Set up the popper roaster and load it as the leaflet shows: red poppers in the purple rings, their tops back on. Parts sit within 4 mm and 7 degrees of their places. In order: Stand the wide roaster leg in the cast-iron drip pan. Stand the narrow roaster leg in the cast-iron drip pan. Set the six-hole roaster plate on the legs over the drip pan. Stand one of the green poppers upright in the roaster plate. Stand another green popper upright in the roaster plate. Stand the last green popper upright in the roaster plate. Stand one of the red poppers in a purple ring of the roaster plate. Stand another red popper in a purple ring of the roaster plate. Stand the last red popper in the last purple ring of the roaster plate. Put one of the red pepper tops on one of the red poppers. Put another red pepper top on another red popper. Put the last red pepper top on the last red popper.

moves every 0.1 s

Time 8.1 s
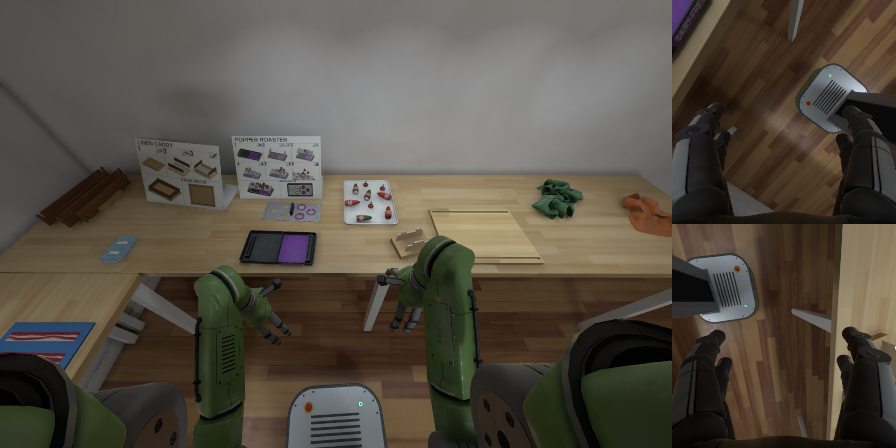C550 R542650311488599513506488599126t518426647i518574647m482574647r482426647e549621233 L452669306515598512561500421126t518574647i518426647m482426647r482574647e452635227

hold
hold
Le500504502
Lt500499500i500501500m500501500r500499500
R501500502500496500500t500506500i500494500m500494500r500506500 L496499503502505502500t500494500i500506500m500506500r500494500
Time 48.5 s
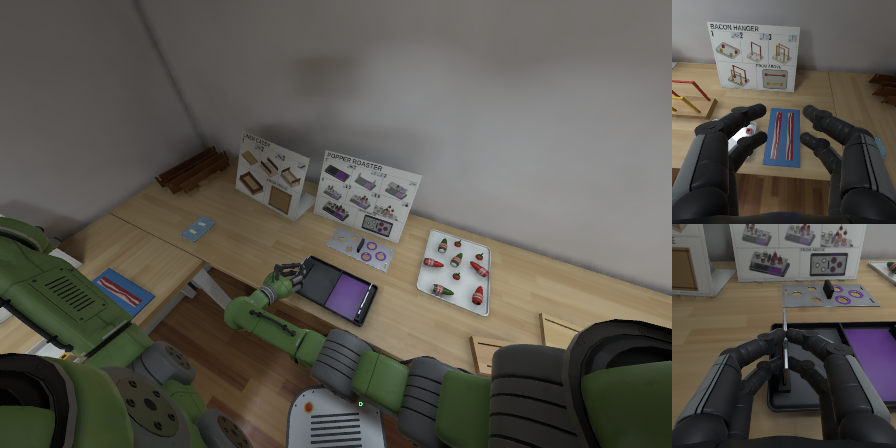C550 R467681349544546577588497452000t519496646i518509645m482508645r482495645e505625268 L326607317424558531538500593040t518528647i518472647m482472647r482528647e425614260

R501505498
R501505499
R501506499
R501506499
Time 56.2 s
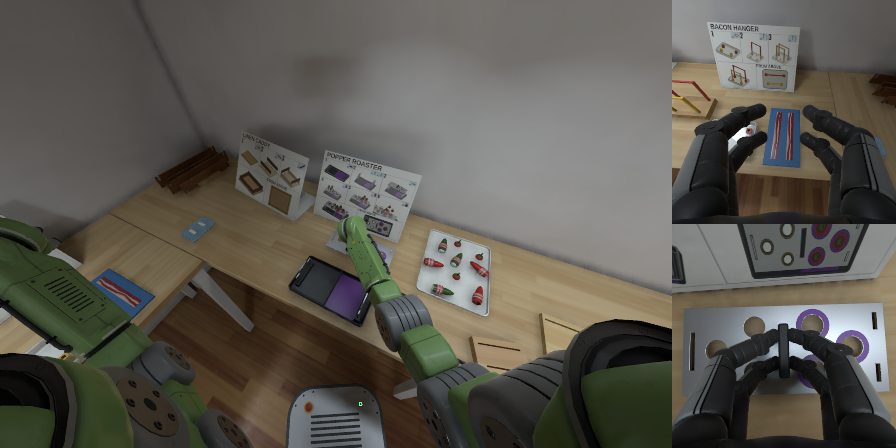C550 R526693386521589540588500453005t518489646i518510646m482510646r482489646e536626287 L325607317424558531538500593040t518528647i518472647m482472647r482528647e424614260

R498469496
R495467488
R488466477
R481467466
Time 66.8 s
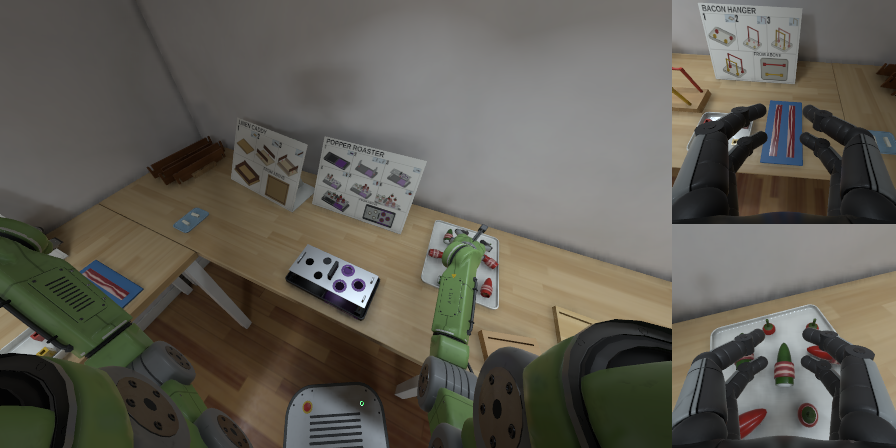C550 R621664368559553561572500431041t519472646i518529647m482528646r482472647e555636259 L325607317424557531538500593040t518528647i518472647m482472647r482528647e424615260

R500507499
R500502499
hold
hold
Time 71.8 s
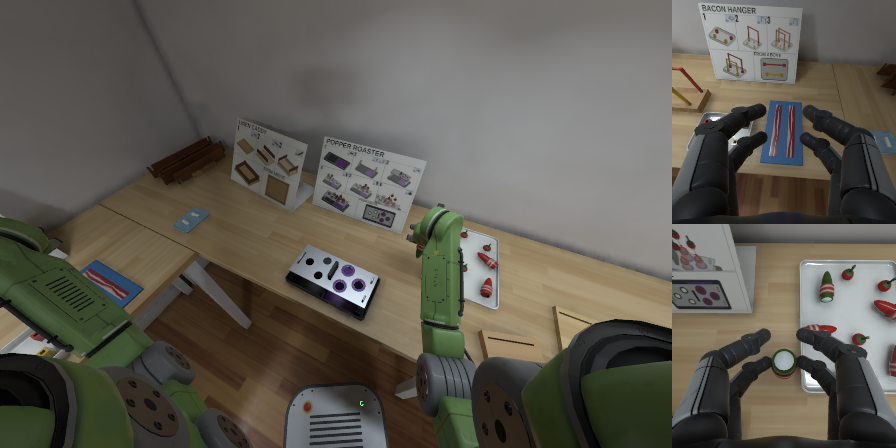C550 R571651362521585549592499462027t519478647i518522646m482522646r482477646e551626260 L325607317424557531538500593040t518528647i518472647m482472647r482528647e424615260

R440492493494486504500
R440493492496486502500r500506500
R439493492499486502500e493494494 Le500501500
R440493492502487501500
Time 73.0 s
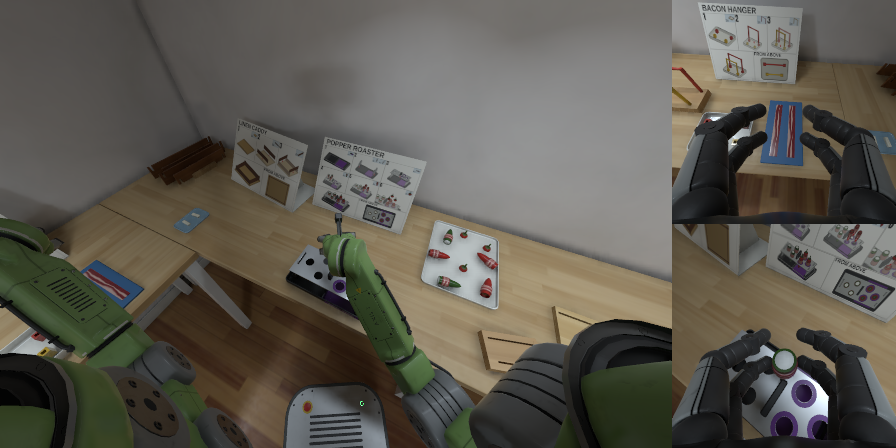C550 R500644355490572569599500515027t519478647i518522646m482523647r482478647e545629251 L325608318424558531538500593040t518528647i518472647m482472647r482528647e424615260

R471507496509492502500m500493498
R486512498505496501500
R496510499r500506498
R500504499501499501500
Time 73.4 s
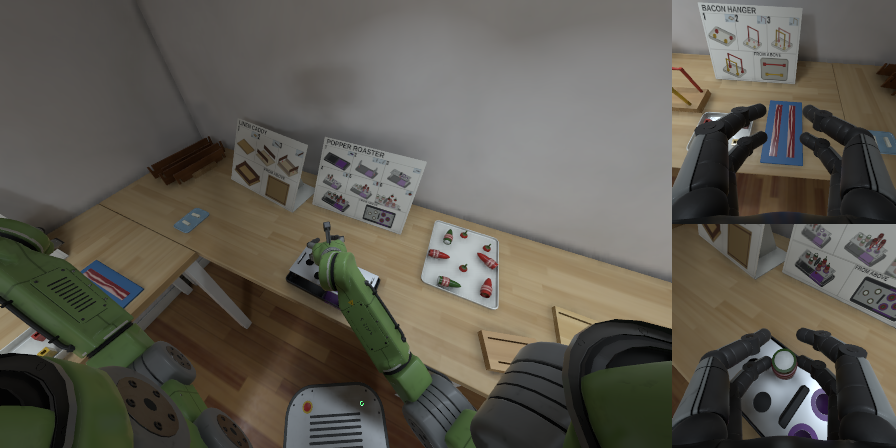C550 R492648354484566574598499521027t519478647i518522646m482522647r482478647e546631249 L325608318424558531538500593040t518528647i518472647m482472647r482528647e424615260

hold
Rr500506498
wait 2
Rm500493498
R502499499
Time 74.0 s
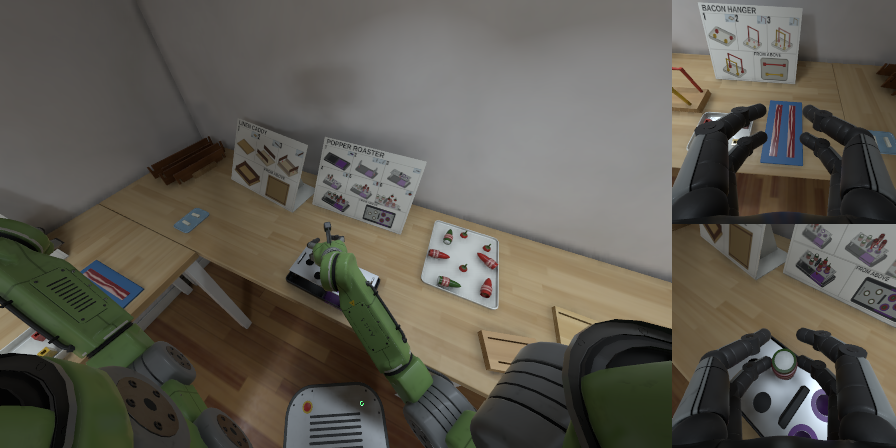C550 R492648354483565574598500522027t519478647i518522646m482522647r482478646e546632249 L325608318424558531538500593040t518528647i518472647m482472647r482528647e424615260

hold
hold
hold
R502506498
R503513498500501500500r500507498
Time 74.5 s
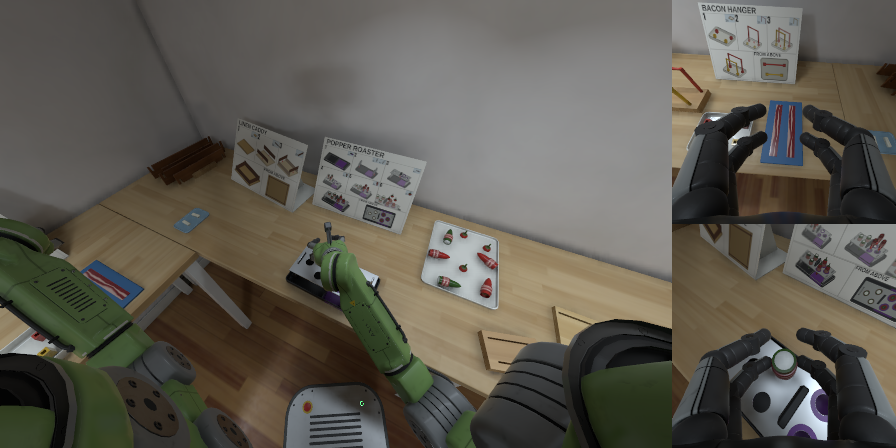C550 R492649354483565574598500522027t519478647i518522646m482522647r482478646e547632249 L325608318424558531538500593040t518528647i518472647m482472647r482528647e424615260

R503518498
R502517499
R502517498
R501514499
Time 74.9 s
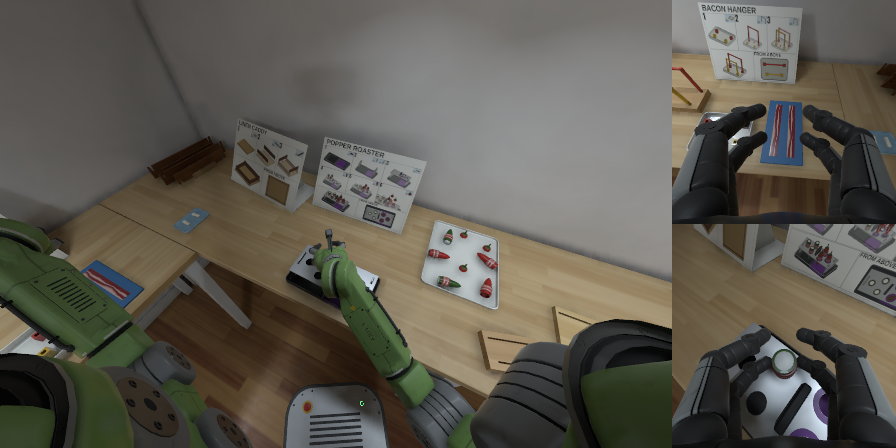C550 R493656354484566574598500521027t519478647i518522646m482522647r482478646e548634247 L325608318424558531538500593040t518528647i518472647m482472647r482528647e424615260

R501513499
R501510499
R501507498
hold
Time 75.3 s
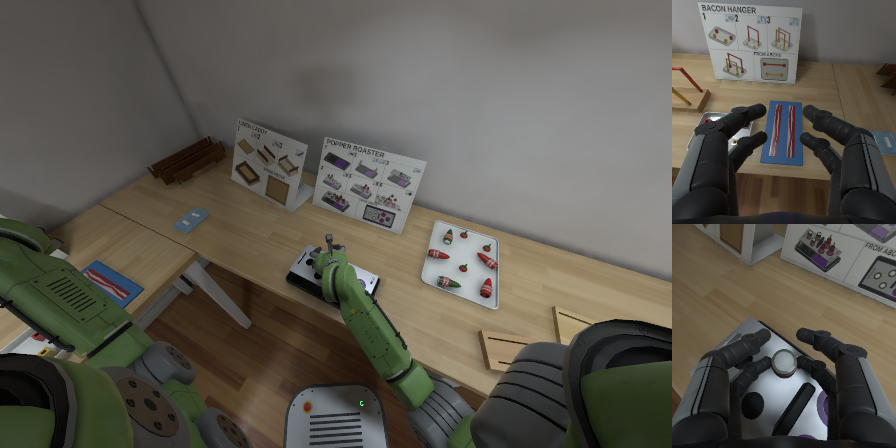C550 R493660354484565574598500521027t519478647i518522646m482522647r482478646e548635247 L325608318424558531538500593040t518528647i518472647m482472647r482528647e424615260

Rm500493498
hold
Rt500497500i500503500m500496498r500504499
Rt500493500i500507500m500500498r500499499
Ri500506500m500502499r500498499
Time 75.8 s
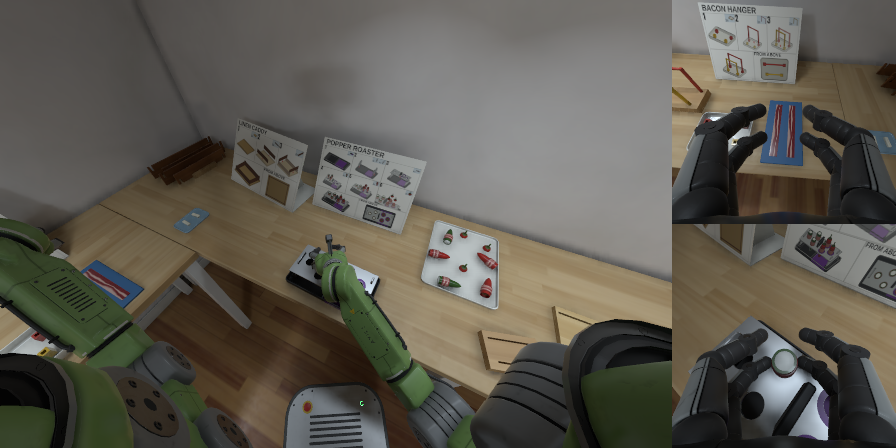C550 R493661354484565574598500521036t519473647i518526647m482523646r482477646e548635247 L325608318424558531538500593040t518528647i518472647m482472647r482528647e424615260

Rm500502499r500497499
Rm500502500r500497500
Rm500504501r500496501
hold
Rm500503501
R501497500
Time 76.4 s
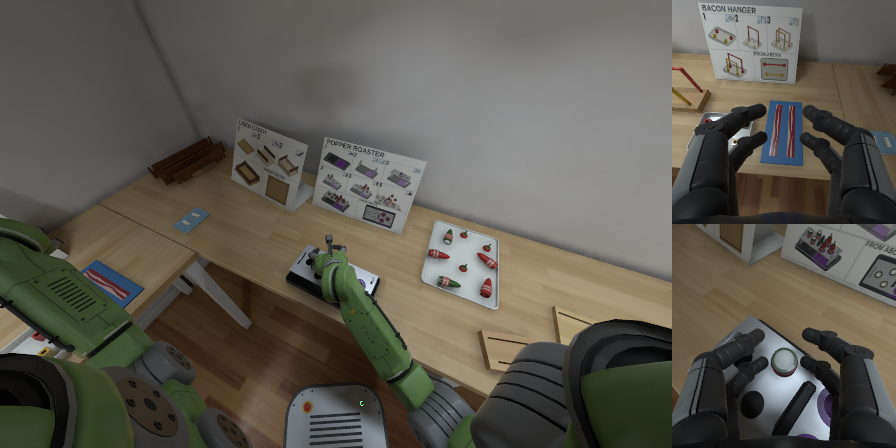C550 R493661354484566574598500521041t519471647i518528647m482528646r482472646e548635247 L325608318424558531538500593040t518528647i518472647m482472647r482528647e424615260

R501488500
R502478499r500499500
R508473497501504500500
R515475497501509500500
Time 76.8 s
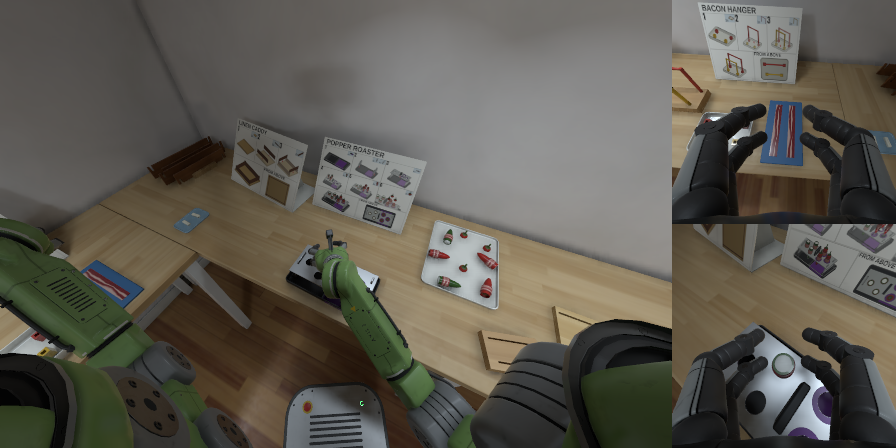C550 R494654353485565575598500519041t519471647i518528647m482528646r482472646e548633247 L325608318424558531538500593040t518528647i518472647m482472647r482528647e424615260

R528486495501517500500
R539497494502524500500
R546505492502529500500
R549506492502531500500
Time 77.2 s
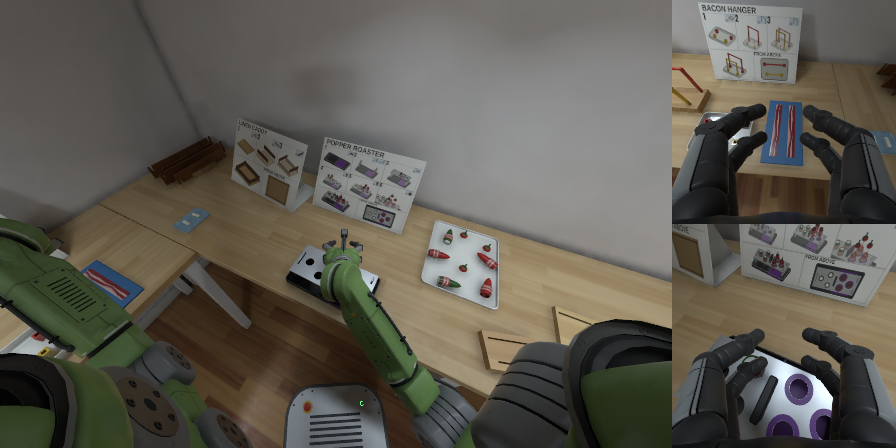C550 R508651351508564577599500490041t519471647i518528647m482528647r482471646e550633245 L325608318424558531538500593040t518528647i518472647m482472647r482528647e424615260

R549505493502531499500
R549505493502531498500
R549505493502531498500
R549505493502531498500
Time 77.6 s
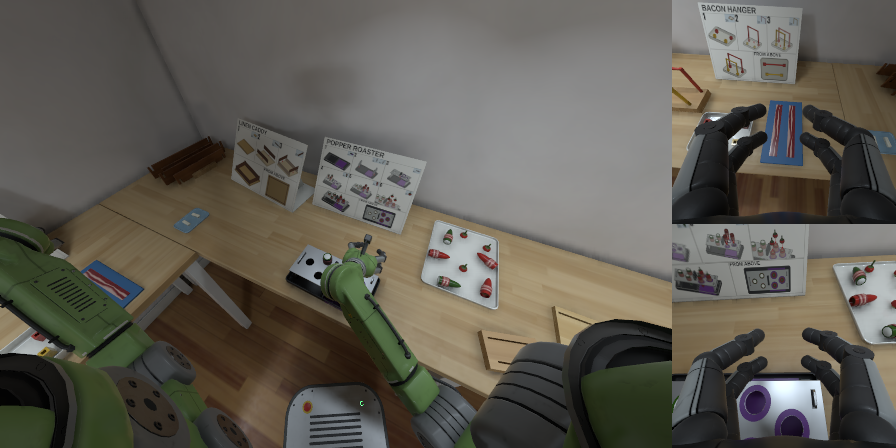C550 R529653349540561568586500449041t519471647i518528647m482528647r482471646e549633246 L325608318424558531538500593040t518528647i518472647m482472647r482528647e424615260

R549505493501531498500
R549505494501531498500
R550506494501531498500
R550505494501531498500
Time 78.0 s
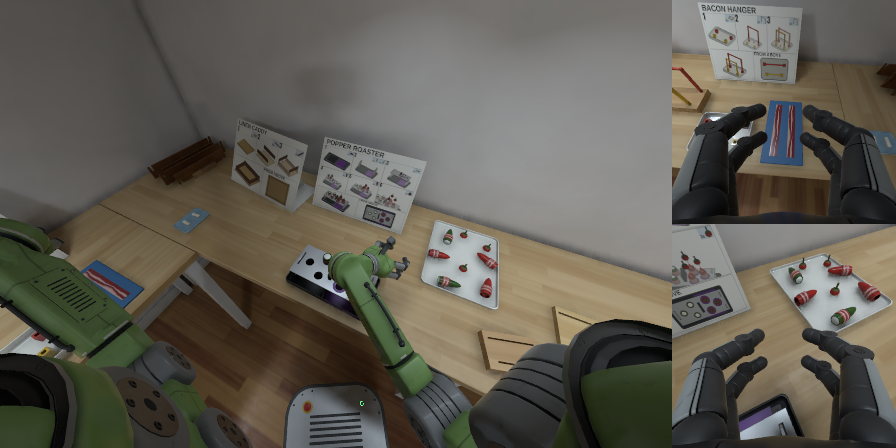C550 R549655346566559547558500418041t519471647i518528647m482528647r482471646e546632251 L325608318424558531538500593040t518528647i518472647m482472647r482528647e424615260

R550505494501531497500
R550505494501531497500
R551505494500531497500
R551505495500530498500
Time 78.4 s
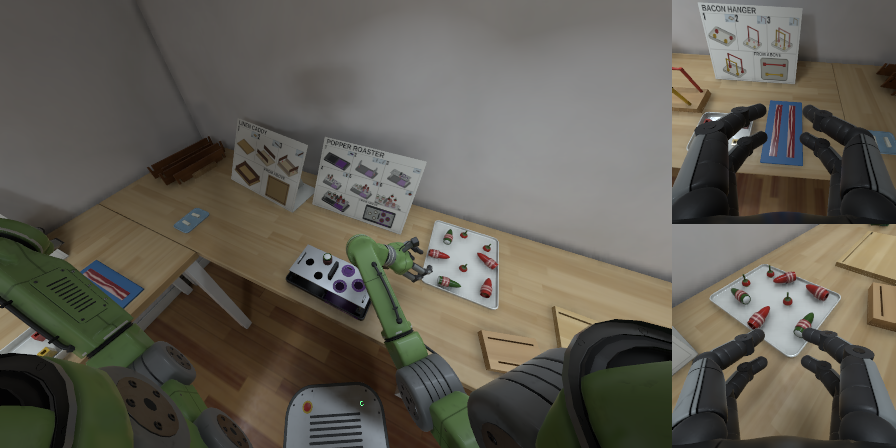C550 R570657343581556515518500402041t519471647i518528647m482528647r482471646e544631261 L325608318424558531538500593040t518528647i518472647m482472647r482528647e424615260

R551505495500530498500
R551506495500530498500
R545509495500527498500
R538512495500522498500
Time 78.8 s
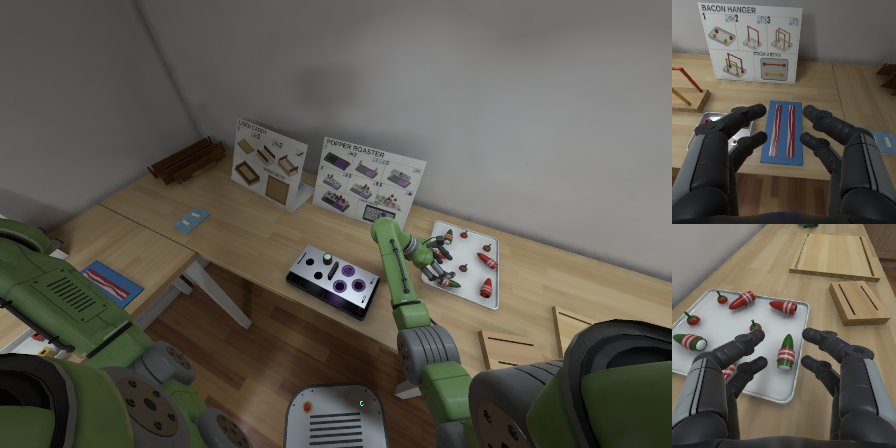C550 R589660340582554481477500403041t519471647i518528647m482528647r482471646e546628275 L325608317424558531538500593040t518528647i518472647m482472647r482528647e424615260

R524516497500513499500
R512517498500506500500
R503511498
R501504498
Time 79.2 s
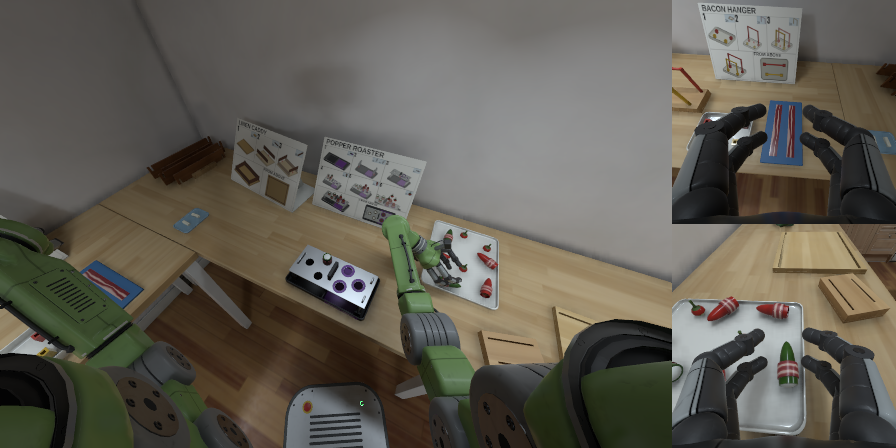C550 R596666339579553470465500406041t519471647i518528647m482528647r482471646e548628280 L325607317424557531538500593040t518528647i518472647m482472647r482528647e423615260

hold
hold
R499510498
R497521497500499500500
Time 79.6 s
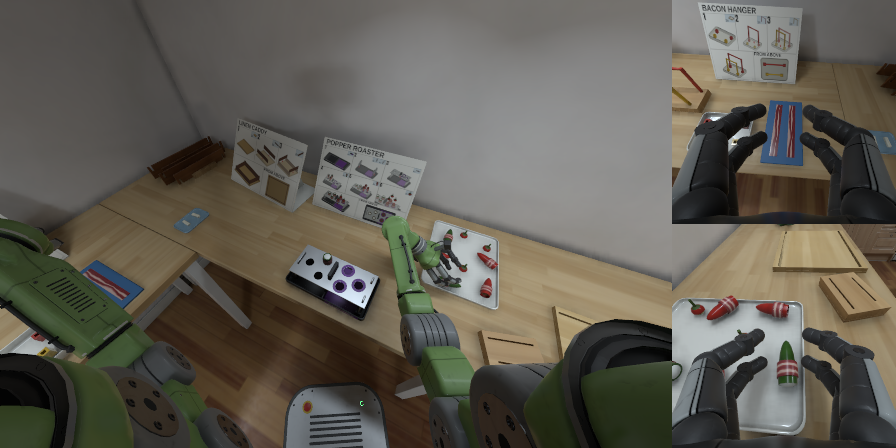C550 R596666339579553471465500406041t519471647i518528647m482528647r482471646e548628280 L325608317424558531538500593040t518528647i518472647m482472647r482528647e424615260

R498525496
R499520498
R500512499
hold
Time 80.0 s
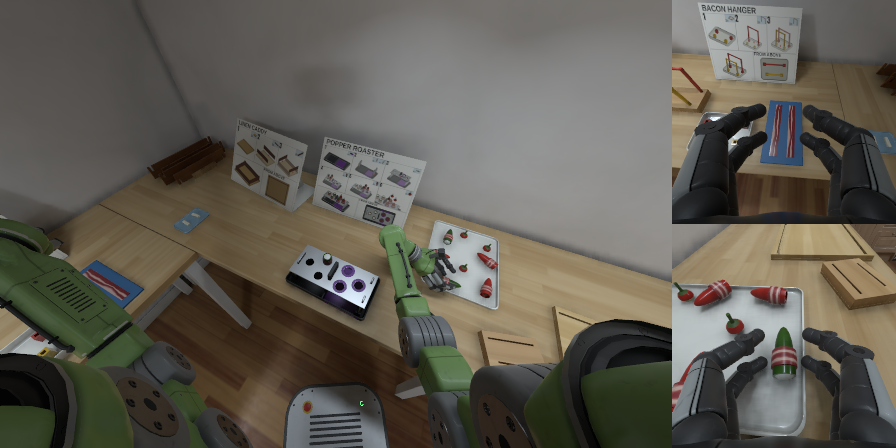C550 R595676338580553471466500406041t519471647i518528647m482528647r482471646e548631280 L325607317424558531538500593040t518528647i518472647m482472647r482528647e424615260

hold
hold
Rt500505500i500495500m500495500r500505500
hold
Rt500505500i500495500m500499500
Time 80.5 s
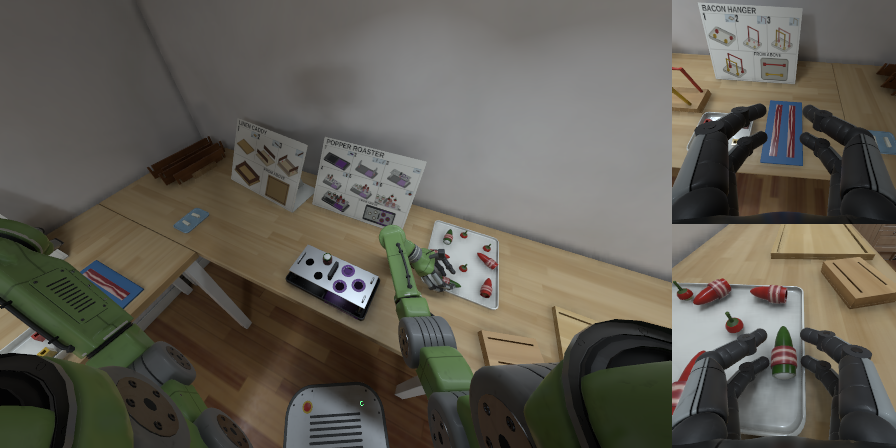C550 R595676338580553471466500406036t519474647i518526647m482528647r482474646e548631280 L325608317424557531538500593040t518528647i518472647m482472647r482528647e424615260

Rt500501500i500499500m500498499r500501500
Rt500508497i500488496m500485496r500512496
Rt500518493i500474489m500470489r500527489
Rt500526487i500463480m500457479r500537480
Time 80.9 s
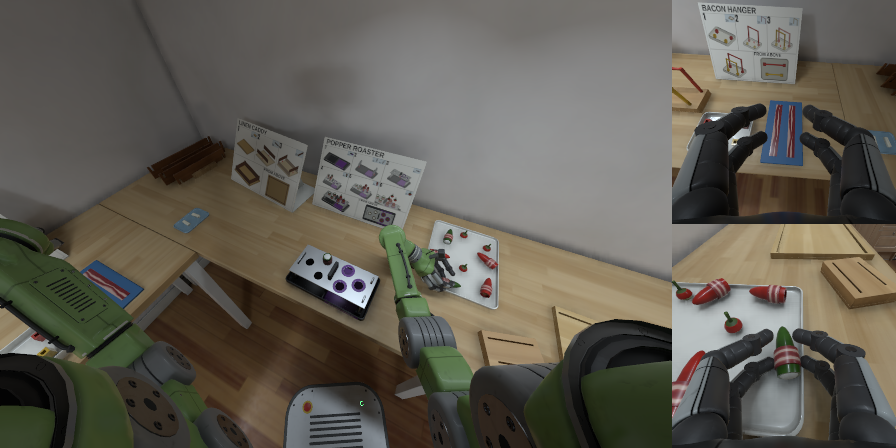C550 R595676338580553471466500406010t519485644i518512642m482525646r482482644e548631280 L325608317424558531538500593040t518528647i518472647m482472647r482528647e424615260

Rt500516492i500478488m500464483r500529485
R501495500t500486506i500519508m500496500r500495503
R501486500i500520509r500493504
R501477500m500496501
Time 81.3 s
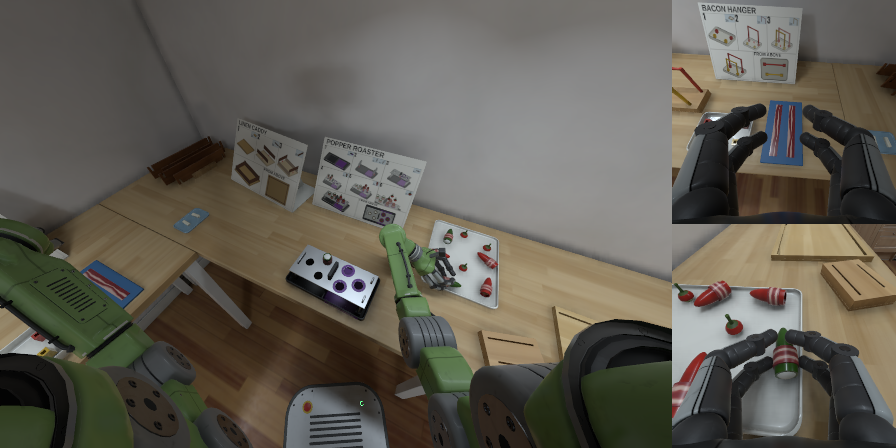C550 R595674338580553471466500406016t519482645i518514644m482523646r482478647e548631279 L325608317424558531538500593040t518528647i518472647m482472647r482528647e424615260

R501472498m500496500r500498501
R501470498
R501470499r500501500
R501474499r500502499
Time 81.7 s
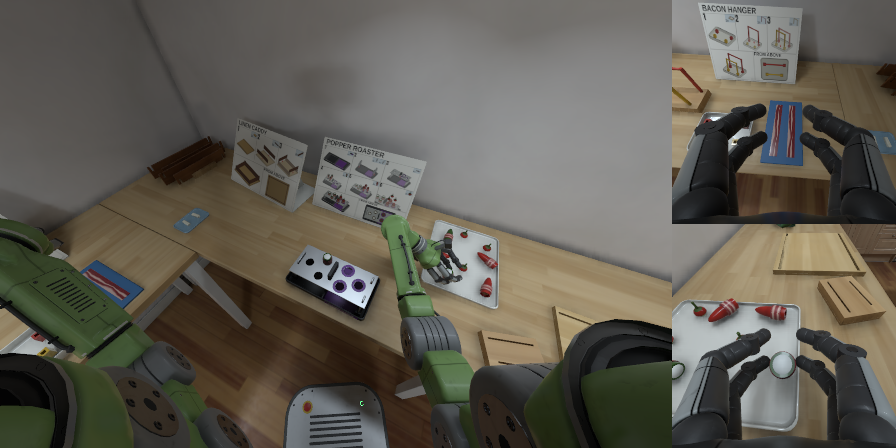C550 R595663338580553472466500406027t519478647i518522647m482521647r482475648e548627278 L325607317424557531538500593040t518528647i518472647m482472647r482528647e424615260

R501479499r500503499
R501487499r500504499
Rr500504499
R500498499
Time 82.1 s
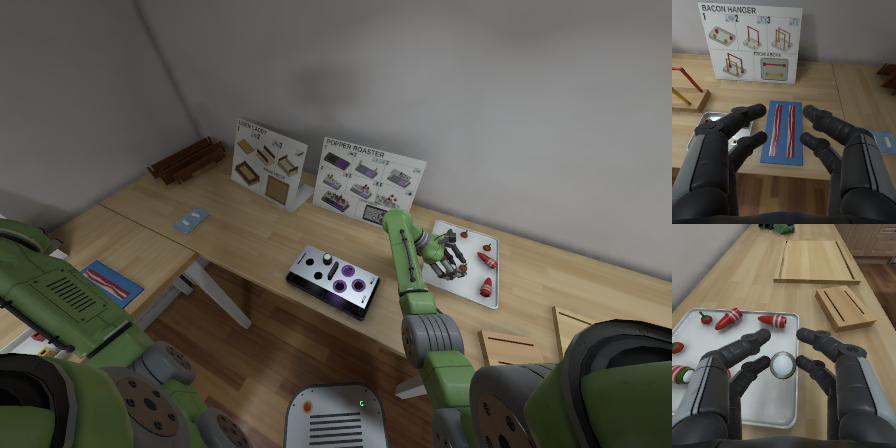C550 R595656338580553471466500406028t519478647i518522647m482521647r482476648e548624278 L325608317424558531538500593040t518528647i518472647m482472647r482528647e424615260

Rr500505498
Rm500498499
R501500499r500505499
Rr500505499
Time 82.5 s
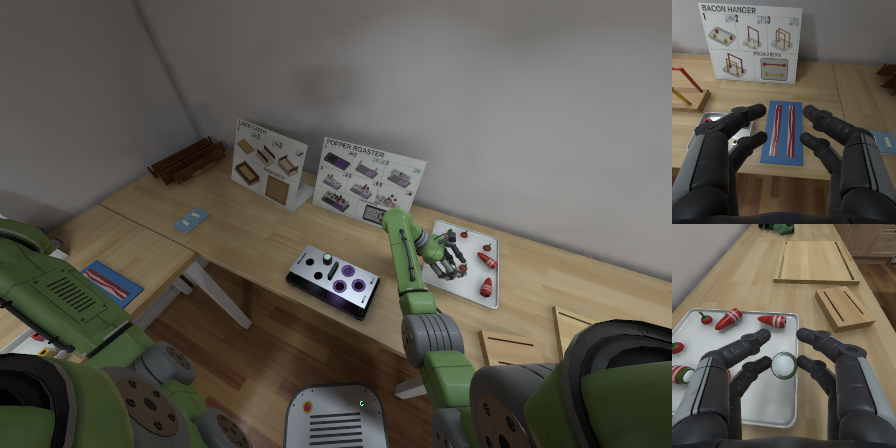C550 R595656338580553471466500406028t519478647i518522647m482523647r482477647e548624279 L325607317424557531538500593040t518528647i518472647m482472647r482528647e424615260

R499497502500499500500
R494490510500498501500m500496499
R488482519501496502500
R482473529501494502500r500505499
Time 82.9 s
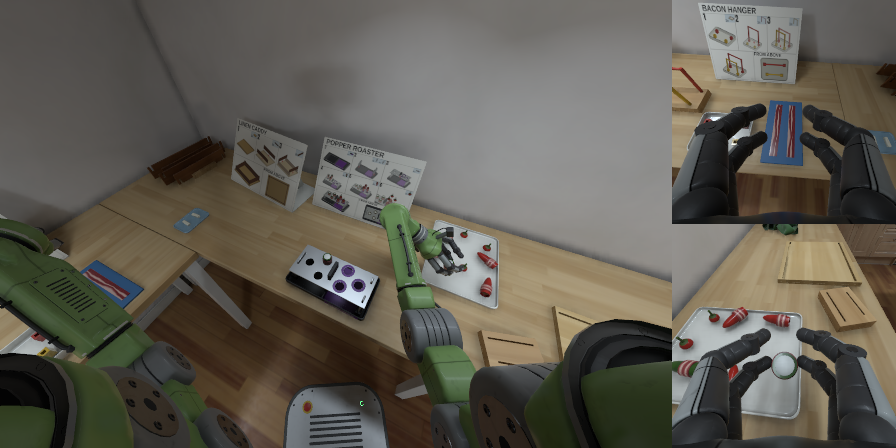C550 R592652342580554474469500405028t519478647i518522647m482523647r482478647e547622282 L325607317424557531538500593040t518528647i518472647m482472647r482528647e424615260

R477469535501493503500
R472467538501492504500m500495499
R468471538501491505500
R462476536501490505500m500495498r500505498
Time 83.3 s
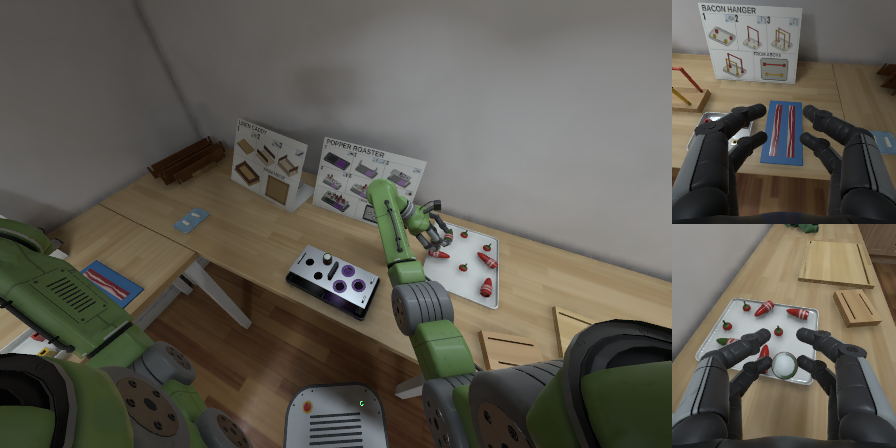C550 R581640358580558483479499402028t519478647i518522647m482523647r482478647e542613292 L325608317424557531538500593040t518528647i518472647m482472647r482528647e424615260

R456484533501489505500
R451491530501488505500m500494498
R448496525501488506500
R445498518501488506500
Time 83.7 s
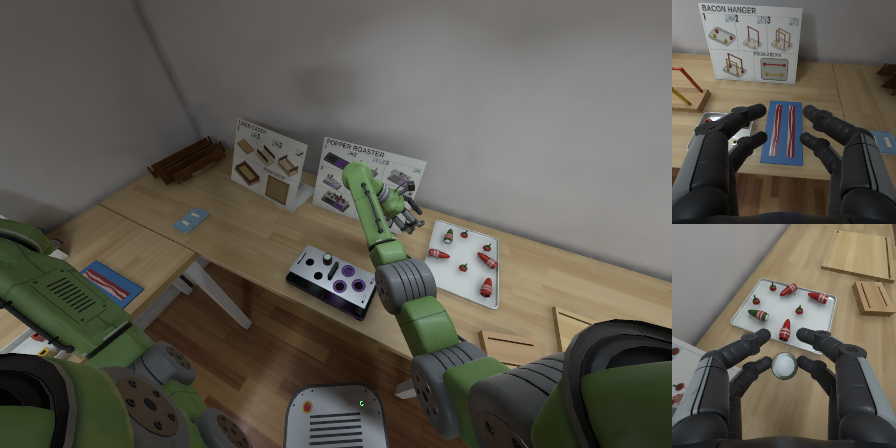C550 R561636371577563495495499400028t519478647i518522647m482523646r482478646e534606300 L325608317424557531538500593040t518528647i518472647m482472647r482528647e424615260

R442499510501488506500r500506499
R441500502501489506500
R441500495500489506500m500494499
R442500489500490506500
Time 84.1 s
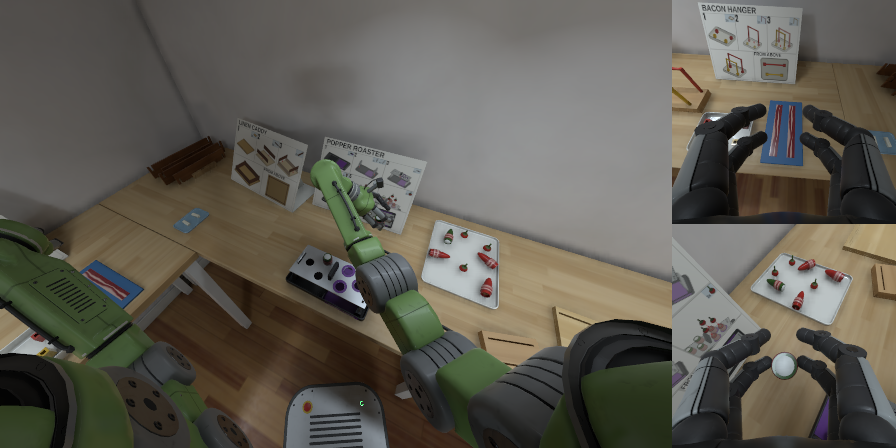C550 R537636374572569507511500401028t519478647i518522647m482522646r482478647e524604299 L325608317424558531538500593040t518528647i518472647m482472647r482528647e424615260

R443500485499490505500m500493499
R444502482499491505500
R445504479499491505500
R447506477499492504500
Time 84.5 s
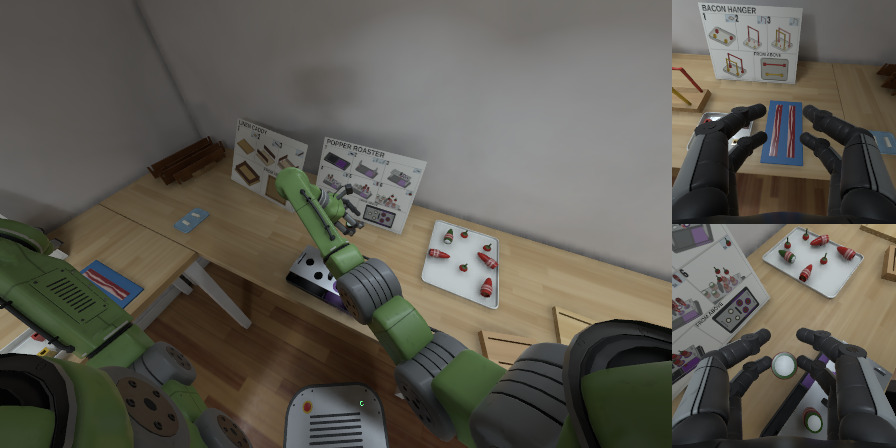C550 R513637367566574516524500403028t519478647i518522647m482522647r482478647e515603294 L326608317424558531538500593040t518528647i518472647m482472647r482528647e424615260

R448508473499492504500m500493498r500507498
R449510471499493504500
R452512471499493504500
R459513474499494503500
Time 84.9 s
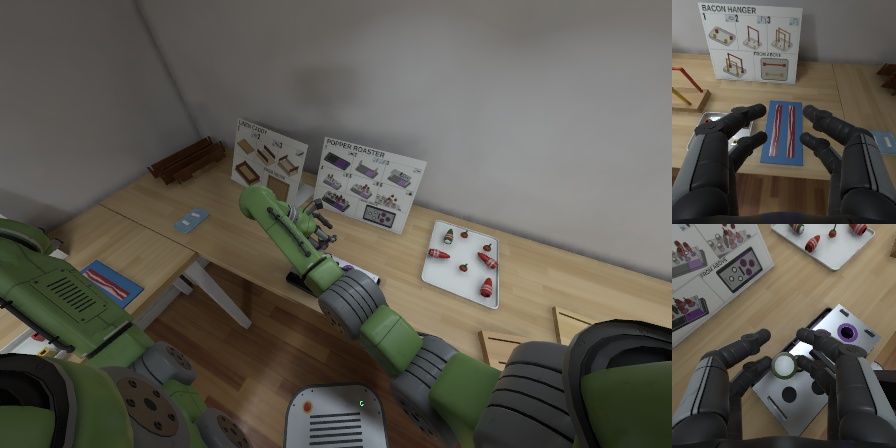C550 R491641357560577522534500406028t519478647i518522647m482522647r482478647e507603288 L326608317424558531538500593040t518528647i518472647m482472647r482528647e424615260

R469514479499496503500
R483516487499498502500
R494515494
R500509498
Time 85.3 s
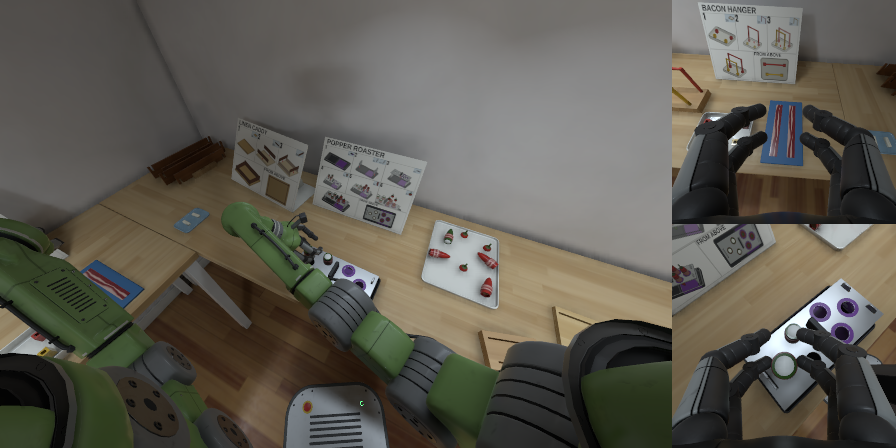C550 R482648351558578523538499408028t519478647i518522647m482522647r482478647e504607286 L326608317424558531538500593040t518528647i518472647m482472647r482528647e425615260

Rr500508498
hold
Rm500493497
hold
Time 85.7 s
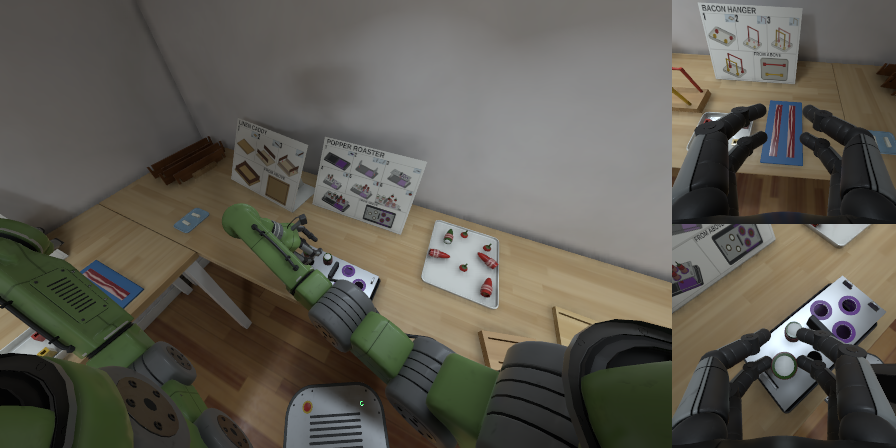C550 R482648351558578523538500408028t519478647i518522647m482522647r482478647e504607285 L326608317424558531538500593040t518528647i518472647m482472647r482528647e424615260

Rr500508497e501489499
Rm500492498e501489499
hold
R501505500
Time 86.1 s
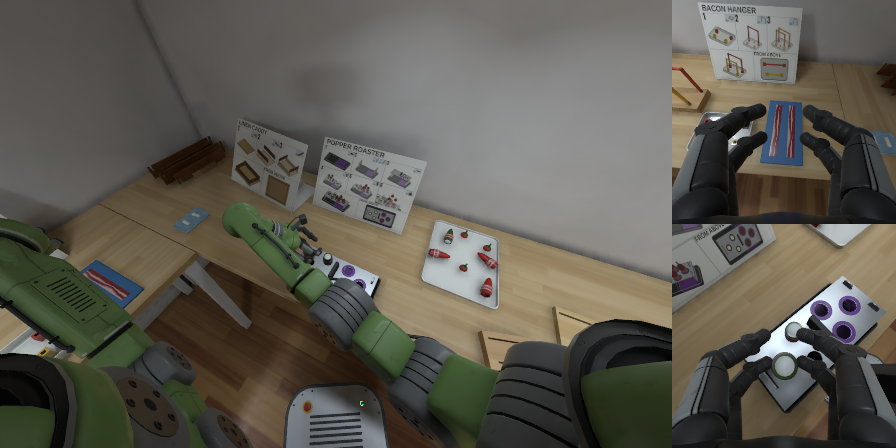C550 R482648351557578524538500408028t519478647i518522647m482522646r482478646e504605285 L326608317424558531538500593040t518528647i518472647m482472647r482528647e424615260

R501512501
R501516501r500508498
R501516500501499501500
R501516499
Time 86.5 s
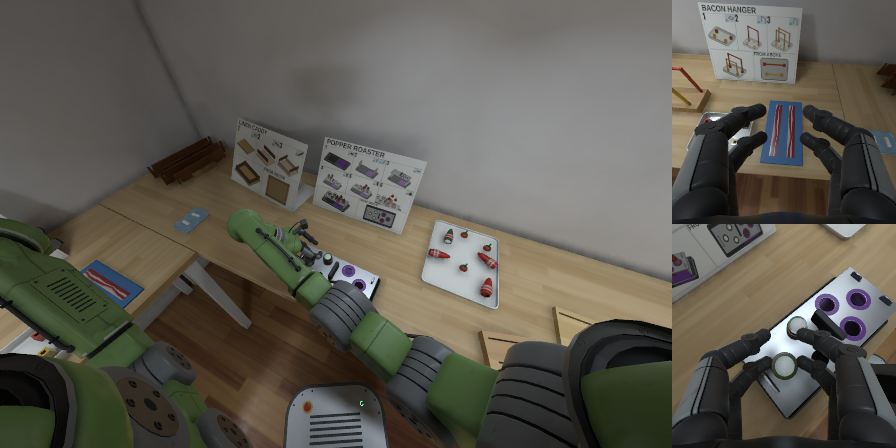C550 R482655352557578524539500408028t519478647i518522647m482522646r482478646e504609286 L326608317424558531538500593040t518528647i518472647m482472647r482528647e424615260

R501515499
R501512499
R501511499m500491498
R501507499
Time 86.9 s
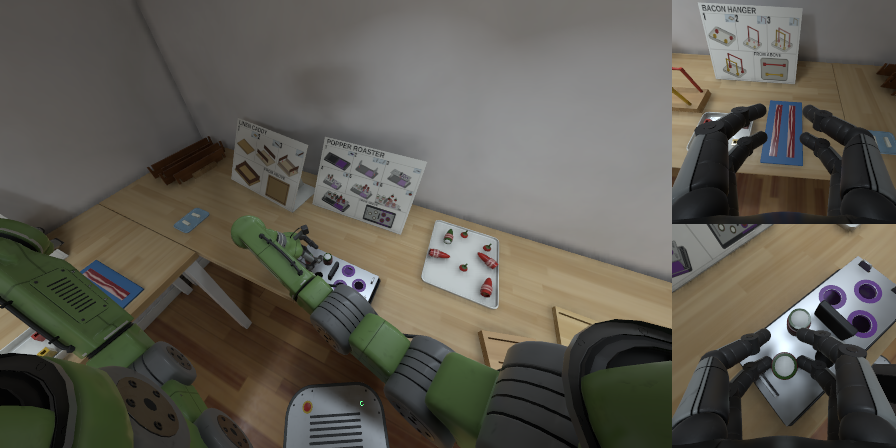C550 R482661352557578524539500408028t519478647i518522647m482522647r482478646e504612285 L326608317424558531538500593040t518528647i518472647m482472647r482528647e424615260

hold
hold
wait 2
Rt500498500i500502500m500493498r500507498
Rt500493500i500507500m500499499r500501499
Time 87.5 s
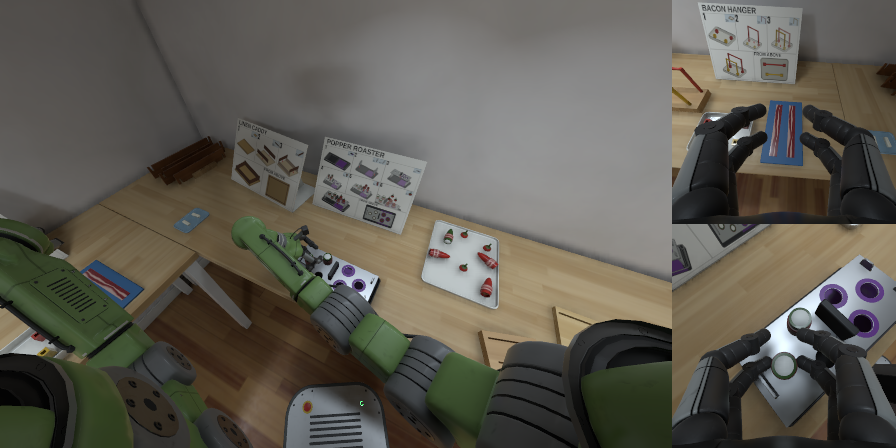C550 R482661352557579524539500408028t519478647i518522647m482522646r482478647e504613285 L326608317424558531538500593040t518528647i518472647m482472647r482528647e424615260

Rm500501499r500500499
Rm500502499r500499499
Rm500502499r500499499
Rm500503500r500498500
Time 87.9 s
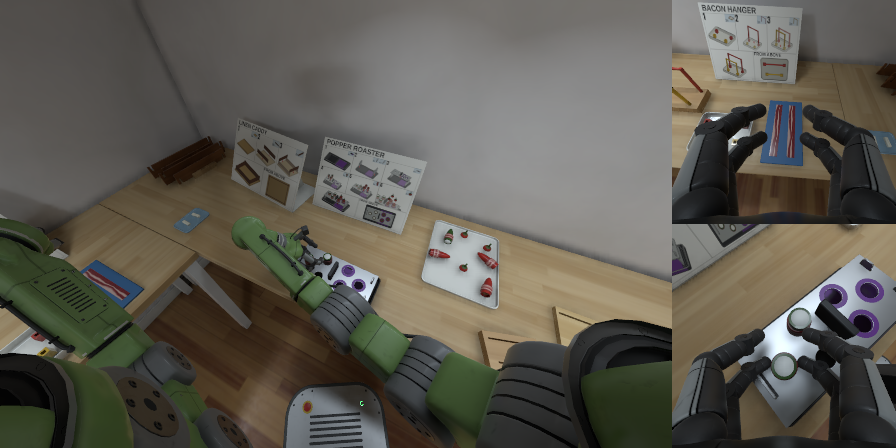C550 R482661352557579524539500408041t519471647i518529647m482524645r482476646e504613285 L326608317424558531538500593040t518528647i518472647m482472647r482528647e424615260

Rm500504501r500497501
Rm500504501r500496501
hold
R502490499
